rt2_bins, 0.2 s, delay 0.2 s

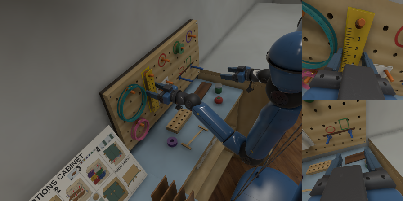R 432 -258 228, 96 -14 -24, -14 -99 0, 69. L 658 137 328, 100 -2 0, -2 -100 0, 61. Base. Camera 37 819 1016, 53 -56 -64, -80 -57 -17

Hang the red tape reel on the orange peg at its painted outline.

0 128 128 128 128 128 128 69 114 128 128 128 128 128 65 128 128 128
